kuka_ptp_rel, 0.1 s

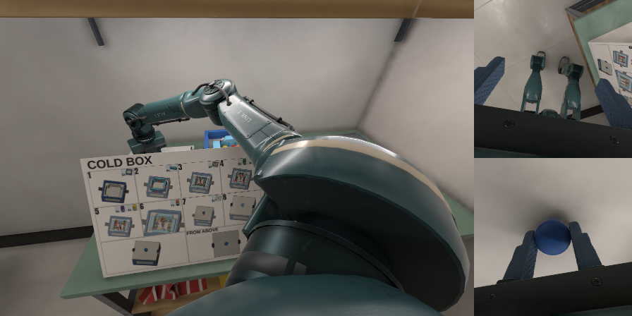R joints 96 37 -118 54 -78 66 37, 627 -365 875, 15 -7 -99, -36 -93 1, 39. L joints 114 22 -77 75 108 -115 60, 469 103 1190, 0 0 -100, 0 -100 0, 110. Torso joints 368. Base. Head -59 38. Camera 74 -74 1309, 41 -68 -61, -86 -51 0

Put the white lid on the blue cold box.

R: PTP_REL {A1 1.09, A2 -0.65, A3 0.49, A4 -1.07, A5 0.35, A6 1.65, A7 -0.55}
R: GRIP(27.9)
L: PTP_REL {A1 0.07, A2 -0.01, A3 0.04, A4 0.16, A5 0.07, A6 -0.02, A7 0.19}
